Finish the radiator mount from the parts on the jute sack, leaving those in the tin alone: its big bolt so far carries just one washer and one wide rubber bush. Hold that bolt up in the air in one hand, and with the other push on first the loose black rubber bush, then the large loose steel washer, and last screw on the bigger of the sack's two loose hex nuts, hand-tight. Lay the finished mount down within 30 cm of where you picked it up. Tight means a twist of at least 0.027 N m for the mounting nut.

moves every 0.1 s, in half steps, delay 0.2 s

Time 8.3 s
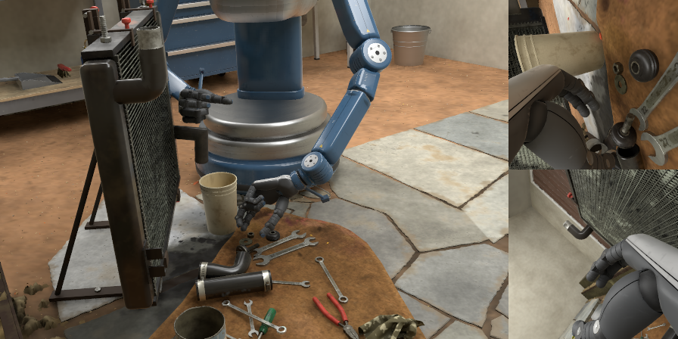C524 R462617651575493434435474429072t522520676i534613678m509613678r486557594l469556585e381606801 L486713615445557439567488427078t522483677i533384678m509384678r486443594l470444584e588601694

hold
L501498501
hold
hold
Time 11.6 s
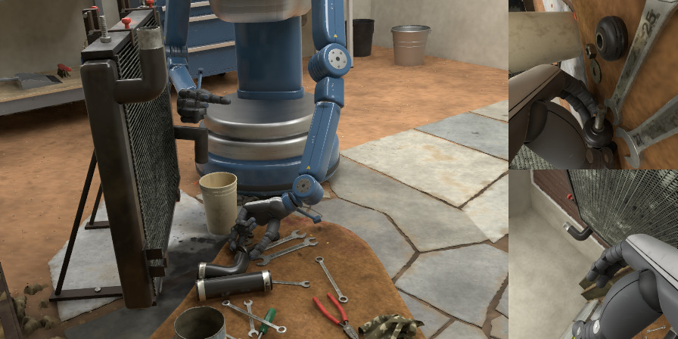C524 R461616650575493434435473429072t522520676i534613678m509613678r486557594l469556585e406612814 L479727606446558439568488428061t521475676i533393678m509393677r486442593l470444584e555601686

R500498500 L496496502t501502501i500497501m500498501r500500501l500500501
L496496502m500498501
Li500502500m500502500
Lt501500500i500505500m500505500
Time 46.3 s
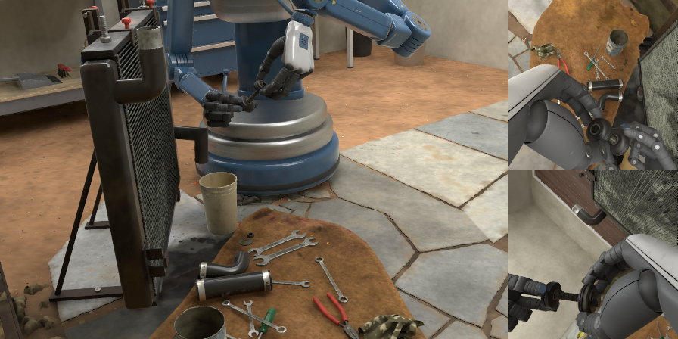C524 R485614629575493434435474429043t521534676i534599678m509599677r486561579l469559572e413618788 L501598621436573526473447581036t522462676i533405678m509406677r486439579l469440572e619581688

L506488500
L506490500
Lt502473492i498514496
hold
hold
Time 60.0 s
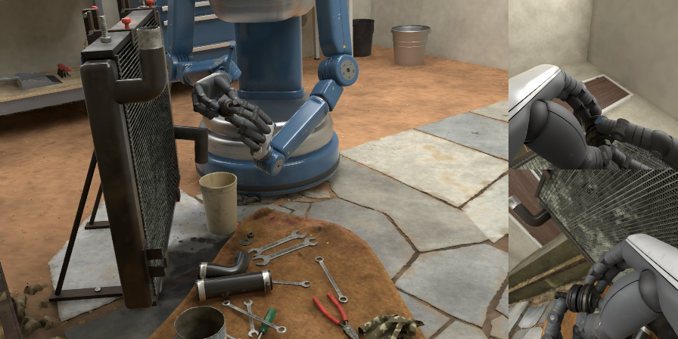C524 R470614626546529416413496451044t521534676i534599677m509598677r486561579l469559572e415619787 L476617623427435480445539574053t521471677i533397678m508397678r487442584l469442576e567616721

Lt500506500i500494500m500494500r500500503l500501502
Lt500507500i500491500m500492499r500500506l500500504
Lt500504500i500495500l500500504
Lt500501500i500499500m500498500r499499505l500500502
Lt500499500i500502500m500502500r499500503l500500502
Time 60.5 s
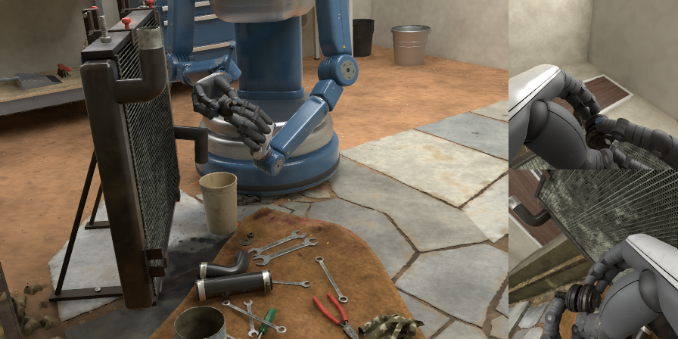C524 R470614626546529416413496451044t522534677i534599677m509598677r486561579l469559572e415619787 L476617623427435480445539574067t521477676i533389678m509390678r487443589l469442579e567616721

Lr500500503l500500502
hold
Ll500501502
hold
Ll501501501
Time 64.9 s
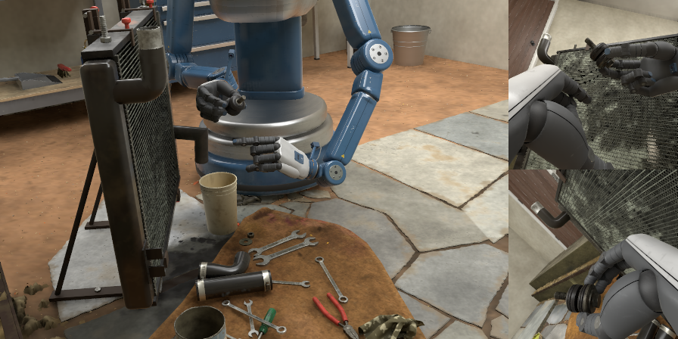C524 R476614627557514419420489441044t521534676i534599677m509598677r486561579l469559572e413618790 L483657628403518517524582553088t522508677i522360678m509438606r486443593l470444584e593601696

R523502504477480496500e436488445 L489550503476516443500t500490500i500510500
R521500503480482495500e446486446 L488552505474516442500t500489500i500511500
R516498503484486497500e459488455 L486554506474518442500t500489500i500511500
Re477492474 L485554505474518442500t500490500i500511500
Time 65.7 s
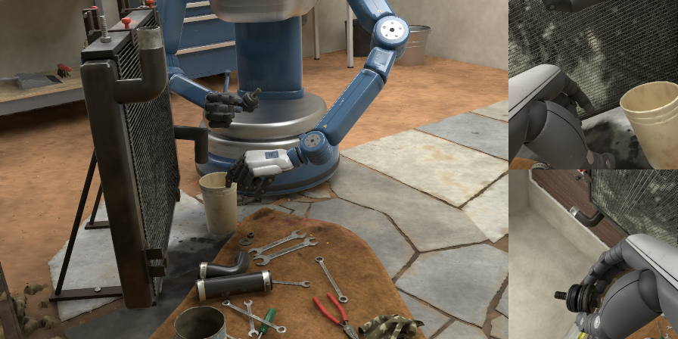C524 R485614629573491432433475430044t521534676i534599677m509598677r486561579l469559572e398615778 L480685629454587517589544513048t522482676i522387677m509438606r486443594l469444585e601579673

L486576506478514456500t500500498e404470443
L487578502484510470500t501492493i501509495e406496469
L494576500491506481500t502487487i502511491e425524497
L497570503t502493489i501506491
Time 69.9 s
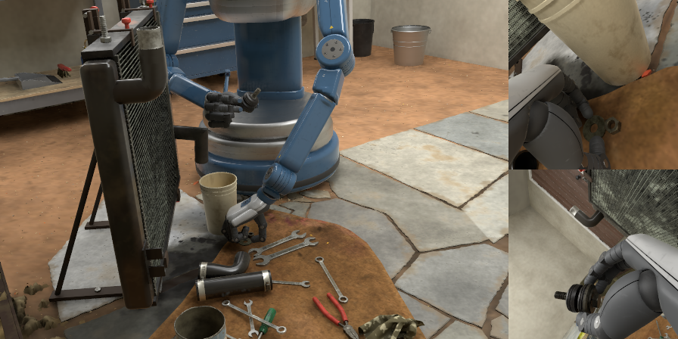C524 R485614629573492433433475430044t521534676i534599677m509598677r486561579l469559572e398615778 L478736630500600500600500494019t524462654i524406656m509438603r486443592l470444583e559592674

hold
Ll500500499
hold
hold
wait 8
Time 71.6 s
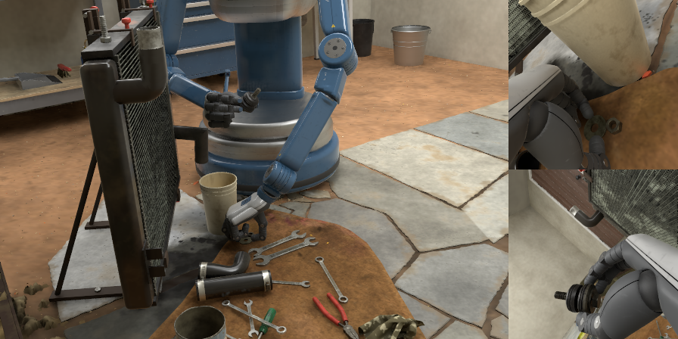C524 R485614629573492433433475430044t521534676i534599677m509598677r486561579l469559572e398615778 L478734630500600500600500494019t524462654i524406656m509438600r486442589l469444581e562590672

Lt501494499i501506498m500500498r500500498l501499498
Lt501493498i501507498m500500498r500499498
Lm500500498r500499498
L500492500t500492498i501508497m500500498r500499498l500500499
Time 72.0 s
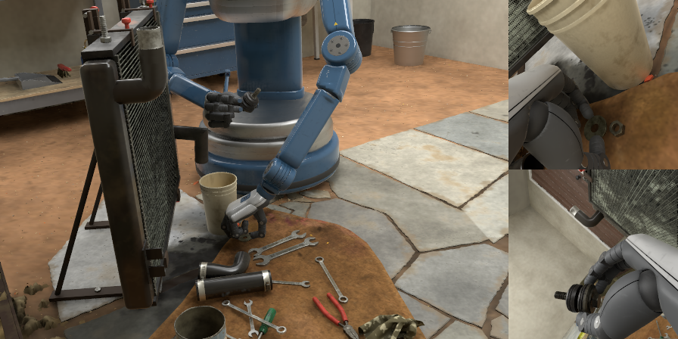C524 R485614629573492433433475430044t521534676i534599677m509598677r486561579l469559572e398615778 L478732630500600500600500494018t524462655i524406656m509438599r486442587l470443579e563589671

L500470500
L501444499t501491497i502510496m500499498r499500498l500500498
L504422496503496500500
L506414497507490501500t501489496i502511495m500500498r500499498l501499498
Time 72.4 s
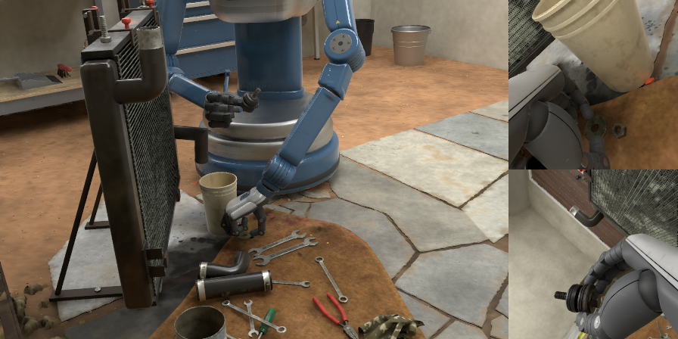C524 R485614629573492433433475430044t521534676i534599677m509598677r486561579l469559572e398615778 L478728630500600499600500494018t524461655i524406657m509438596r486441585l469443578e565587669

L511406494509482502500
L515402492511472502500
L519402488517464502500t501488496i502513495m500499498r499499499l500500499
L522404488520462502500
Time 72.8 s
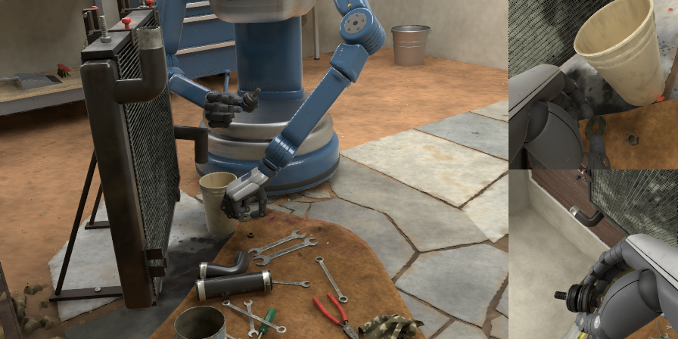C524 R485614629573492433433475430044t521534676i534599677m509598677r486561579l469559572e398615778 L480707629499600504600501508018t524461655i524406657m509438594r486440583l470442576e579565653

L525404487520460502500t501486495i503514494m500499498r500499498l500499499
L522404488520458502500
L525404487520458502500
L528400487518456500500t501485495i502516493m500500498r499500498l500500499
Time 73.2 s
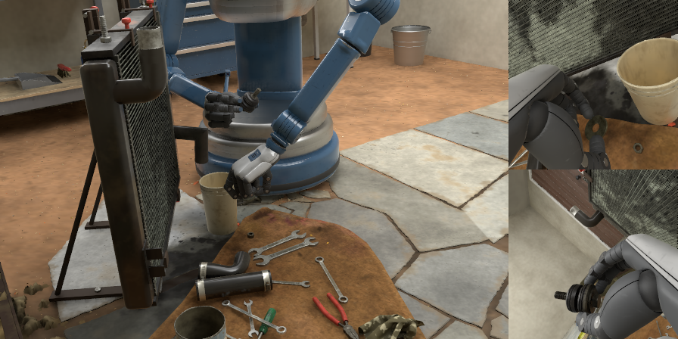C524 R485614629573492433433475430044t521534676i534599677m509598677r486561579l469559572e398615778 L484690628494599514594501534018t524461655i524406657m509436592r486440582l469441575e582547644

L529398486518454500500e513392480
L528396484520454502500e525402490
L528398487521456500500e534410498
L528398487521456500500t501484494m500500499r500499499l501499499e533410503
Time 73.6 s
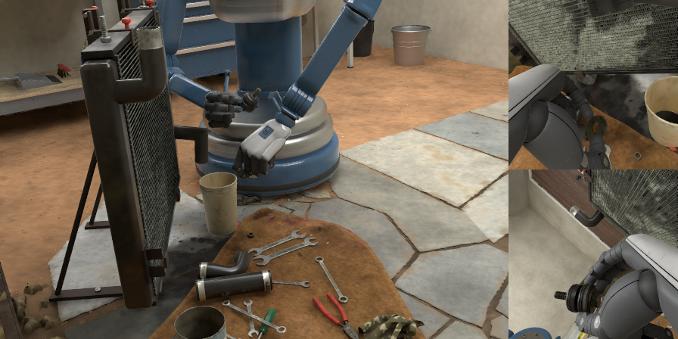C524 R485614629573491433433475430044t521534676i534599677m509598677r486561579l469559572e398615778 L491666625483595525574496567018t524461655i524406657m509436590r485440580l468441573e587517638

R500498500e503500500 L526396489520456502500e537414509
Re501498496 L526396489520456502500e543420515
L528398490520456502500e546424520
L526398489520456502500e544428523
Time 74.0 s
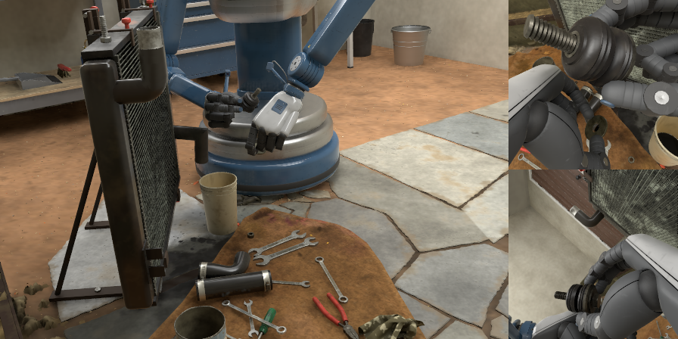C524 R485614629573492433433475430044t521534676i534599677m509598677r486561579l469559572e398615778 L495646623473592530551487585018t524461655i524406658m509436589r485439580l469440573e595503639

L525396490520456502500e541428526
L526396492521456500500e534426528
L526398492520456502500e540436533
L525398490520456502500e553456540
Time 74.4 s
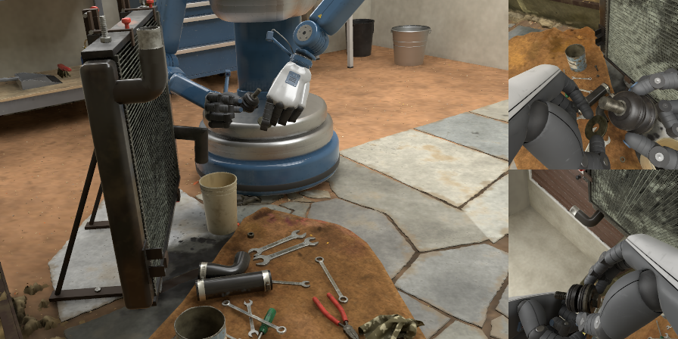C524 R485614629573492433433475430044t521534676i534599677m509598677r486561579l469559572e398615778 L502622621459586531516474595018t524461655i524406658m509436589r485439580l469440572e610485647

L524398492520456502500e565480545
L522398493520456502500e566498546
L507422501518460500500e548516530
L485456511516466501500e513530504
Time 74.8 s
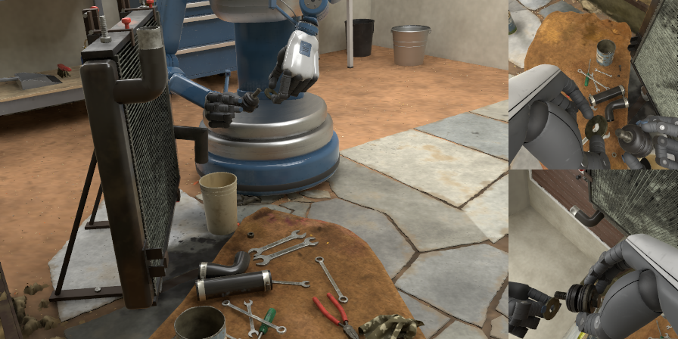C524 R485614629573492433433475430044t521534676i534599677m509598677r486561579l469559572e398615778 L506603619449582527488462592018t524461655i524406658m509436589r485439580l469440572e622480655

L468494517511478502500e489540485
L463522517506490503500e482550478
L472526513e484546482
L486512506e494524492
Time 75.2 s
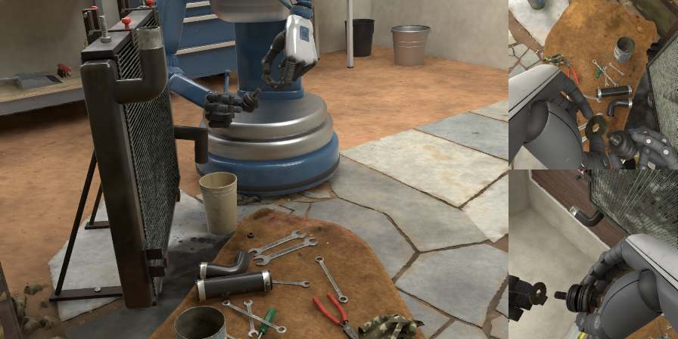C524 R485614629573492433433475430044t521534676i534599677m509598677r486561579l469559572e398614778 L503596621443579522469454583018t524461655i524406658m509436589r485439580l469440572e627486658

hold
hold
L500496500
R499496501
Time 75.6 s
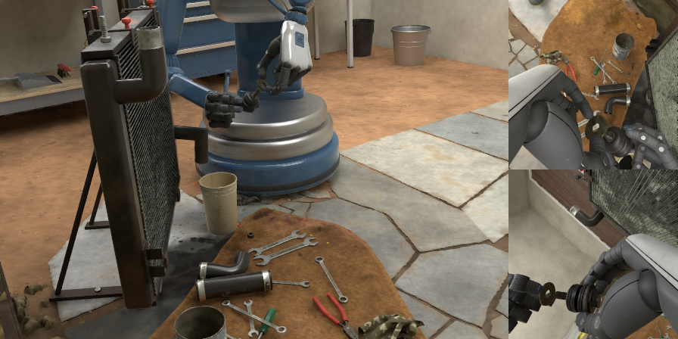C524 R485614629573492433433475430044t521534676i534599677m509598677r486561579l469559572e398615778 L500599622442578523469453583018t524461655i524406658m509436589r485439580l469440572e626491656

L499498501
L493504505
L489508506
L489510506499498501500
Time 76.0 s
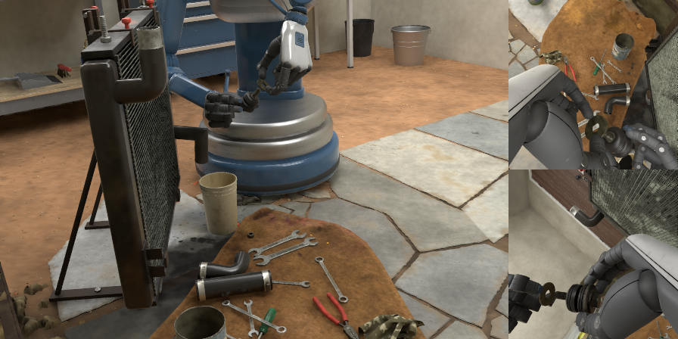C524 R485614629573492433433475430044t521534676i534599677m509598677r486561579l469559572e398615778 L500599622442578523469453583018t524461655i524406658m509436589r485439580l469440572e626491656

L490510505
L493506505499498501500
hold
Lt500485495i503517492
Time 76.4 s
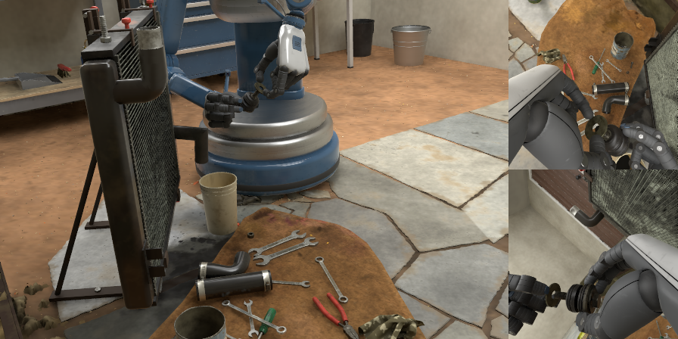C524 R485614629573492433433475430044t521534676i534599677m509598677r486561579l469559572e398615778 L498602623441578522469453583018t524461655i524406658m509436589r485439580l469440572e624494655

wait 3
L500498503
hold
hold
L497498503
L496498502501502499500
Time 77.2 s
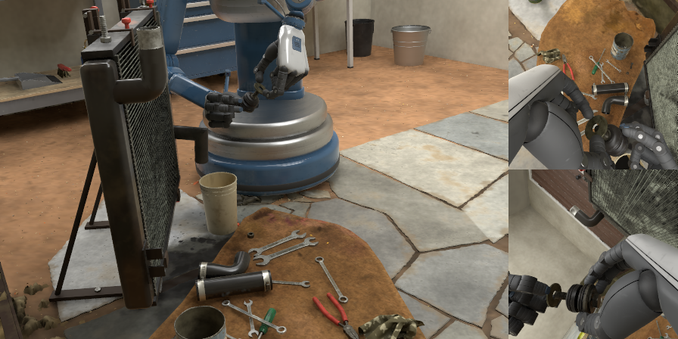C524 R485614629573492433433475430044t521534676i534599677m509598677r486561579l469559572e398615778 L498602623441578521468453583018t524461655i524406658m509436589r485439580l469440572e624494655

L496498502503504497500
hold
L497500503
L497502503
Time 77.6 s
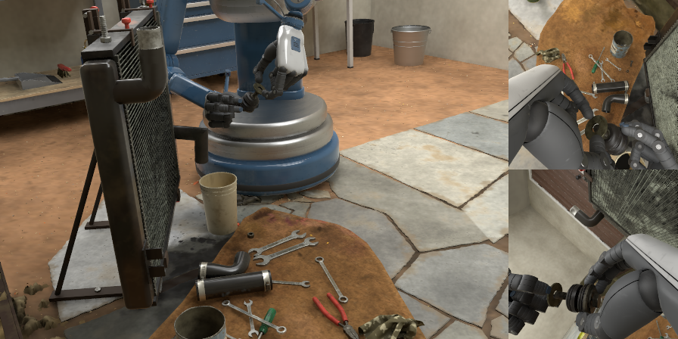C524 R485614629573492433433475430044t521534676i534599677m509598677r486561579l469559572e398615778 L498602623442578523469453582018t524461655i524406658m509436589r485439580l469440572e623494654

L496502502
hold
hold
hold
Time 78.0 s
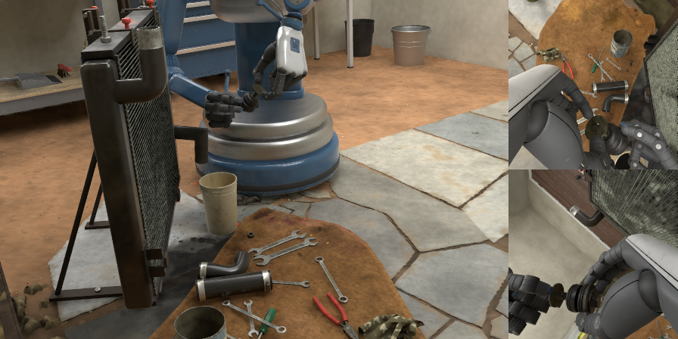C524 R485614629573492433433475430044t521534676i534599677m509598677r486561579l469559572e398615778 L497603623442578523469453582018t524461655i524406658m509436589r485439580l469440572e622494654

L490508508
L482518511
L479520511
L485514508e480508487
L490508508
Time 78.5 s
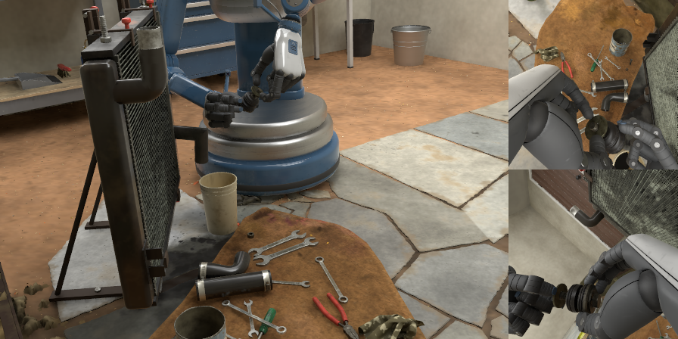C524 R485614629573492433433475430044t521534676i534599677m509598677r486561579l469559572e398615778 L495605624442578523469453582018t524461655i524406658m509436589r485439580l469440572e621495652

L492506506
hold
hold
hold
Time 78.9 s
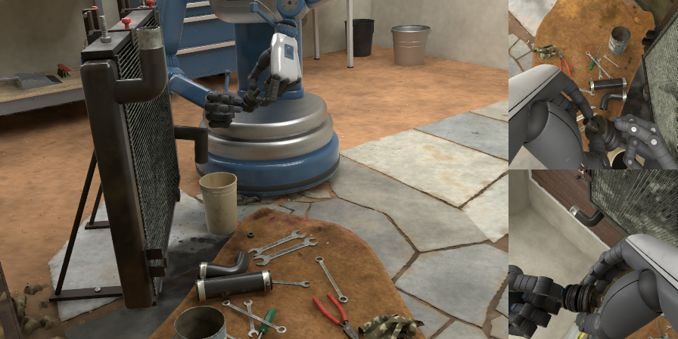C524 R485614629573492433433475430044t521534676i534599677m509598677r486561579l469559572e398615778 L493608625442578523469453583018t524461655i524406658m509436589r485439580l469440572e618497650

Lt500493497i502509496
Lt500501500i500501500
Li500499500
Lt500501500
Lt500501500i500498500
Lt500502500i500498500
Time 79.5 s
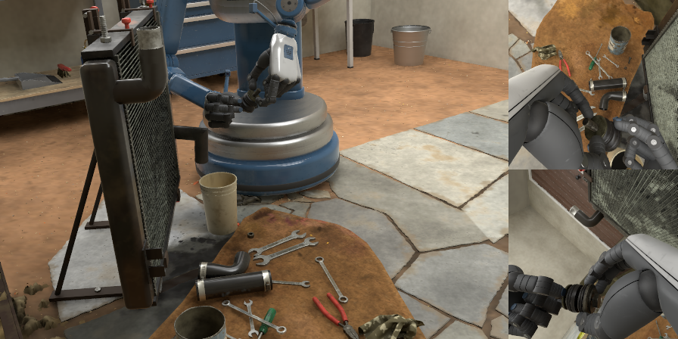C524 R485614629573492433433475430044t521534676i534599677m509598677r486561579l469559572e398615778 L493608625442578523469453583019t524462655i524406657m509436589r485439580l469440572e618497650

Lt499506501i499494500m500500501r500500501l500500501
Lt499509502i499493499m500501507r500500504l500500504
Lt499510503i499495499m500501508r500501506l501503507
Lt499507502i500499499m500500509r500502505l502505506
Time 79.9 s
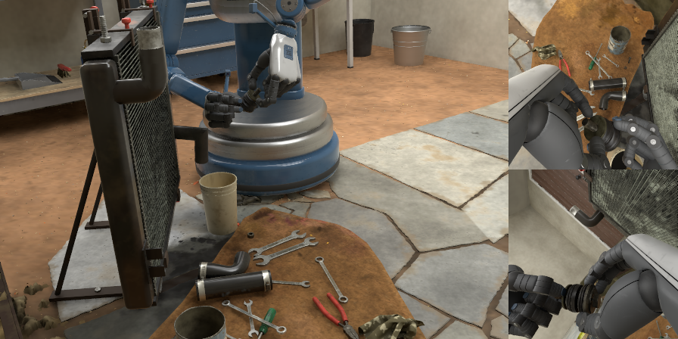C524 R485614629573492433433475430044t521534676i534599677m509598677r486561579l469559572e398615778 L493608625442578523469453582026t523466655i523400657m509437591r486439581l468440574e618497650

Lt500499499m500500508r501505506l501503506
Lm500501507r500503506l501501505
Lt501497498m500501505r500501506
Lr500500503l501500502
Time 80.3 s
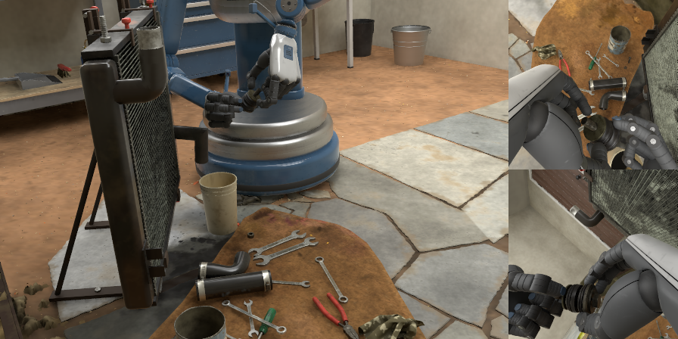C524 R485614629573492433433475430044t521534676i534599677m509598677r486561579l469559572e398615778 L493608625442578523469453582031t523471656i523399656m509438602r486443588l469445581e618497650

Lr500500502
L510486498l500500501
L525466493e532496521
L537480501496508496500e542514528
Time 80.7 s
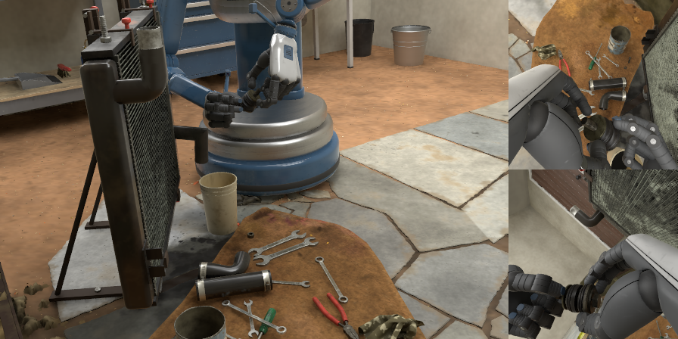C524 R485614629573492433433475430044t521534676i534599677m509598677r486561579l469559572e398615778 L493607625442578523469453582029t523469655i523399656m509438605r486443593l470445584e619497651

L538526518491518492500e529526518
L531572534488524492500e510540507
L520590540485526492500e500548500
L515596543487526491500e491556495
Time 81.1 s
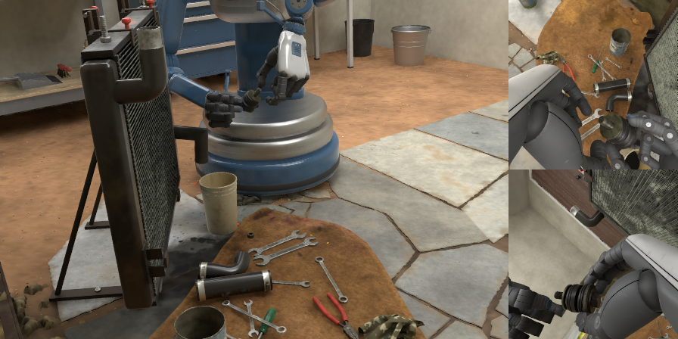C524 R485614629573492433433475430044t521534676i534599677m509598677r486561579l469559572e398615778 L500609627447581525475457587029t523469655i523399656m509438605r486443593l469445585e625499655

L511598545487526491500e484556491
L506598541484526491500e475560489
L500600533482528490500e467566486
L496580523487522491500e470552486
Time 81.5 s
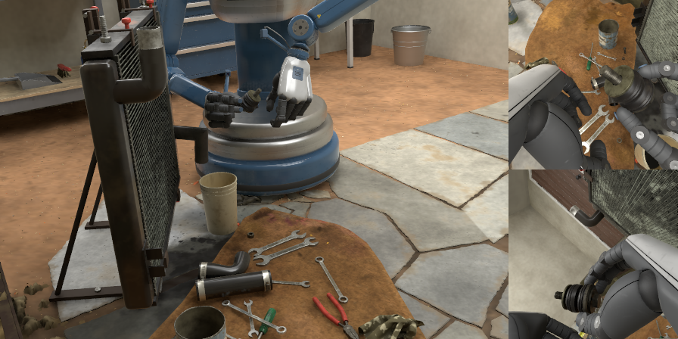C524 R485614629573492433433475430044t521534676i534599677m509598677r486561579l469559572e398615778 L504633636459588526493469595029t523469655i523399656m509438605r486443593l469445585e622512653

L495538512493510496500
L497506503
Rt507541487
L500498500500500500500
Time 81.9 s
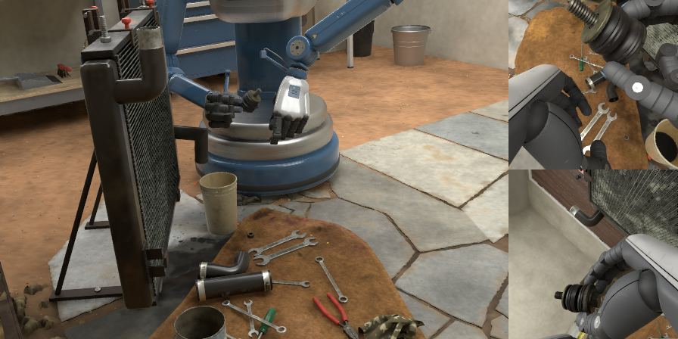C524 R485614629573492433433475430044t521534676i534599677m509598677r486561579l469559572e398615778 L504645639466591524502475597029t523469655i523399656m509438605r486443593l469445585e618519652

hold
hold
L500496503
hold
L499498501t500503505i500495507m499500506
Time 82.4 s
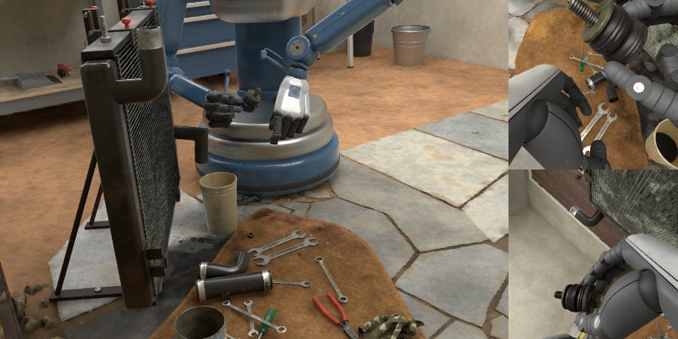C524 R485614629573492433433475430044t522534677i534599677m509598677r486561579l469559572e398615778 L504645639465591524502475597029t523469655i523399656m509438605r486443593l469445585e619519652

Lt500515517i502480519m498498529
Lt503530522i506464521m498469559
Lt502537515i509463511m500423562
Lt499529504i508480502m502426539
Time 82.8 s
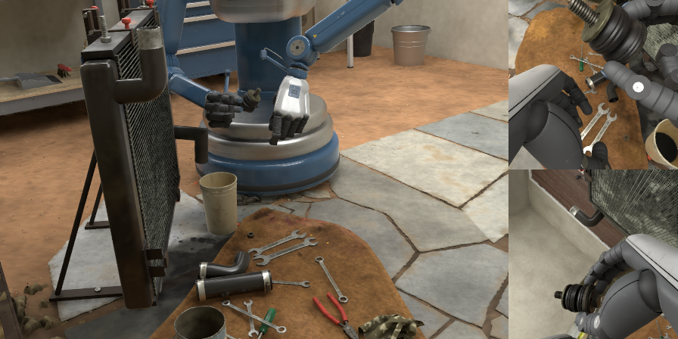C524 R485614629573492433433475430044t522534677i534599677m509598677r486561579l469559572e398615778 L504645639465591524502475597046t524478667i524384672m507439626r486443593l469445585e619519652

Lt496515498i505491499m502447511
Lt496507498i502496499m501478500
hold
hold
